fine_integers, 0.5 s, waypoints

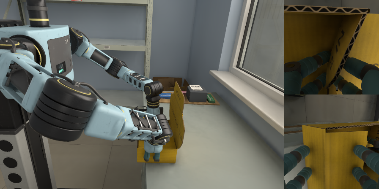R 459 -99 845, -6 61 -79, -1 79 61, 60, tips 18 -38 131, 19 38 131, -19 39 131, -19 -38 131. L 483 105 798, 5 1 -100, -2 100 0, 0, tips 17 6 130, 19 -7 130, -19 -9 131, -19 5 131. Base. Camera 411 -719 1331, 1 92 -38, 100 0 3
45865,-9866,84527,474,-29283,-9946,6017,1841,-3800,13067,1857,3837,13092,-1857,3913,13064,-1857,-3826,13114,48282,10511,79799,-322,30948,80,0,1698,579,13023,1857,-747,13017,-1857,-878,13080,-1857,467,13051,0,0,0

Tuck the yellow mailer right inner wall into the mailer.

45994,-9255,83875,-98,-29970,-9377,6015,1839,-3870,13089,1857,3850,13052,-1857,3722,13133,-1857,-3830,13096,48220,10347,78583,-383,30957,-16,0,1831,-928,12334,1857,1374,11858,-1857,1242,11926,-1857,-1686,11774,13,0,-1
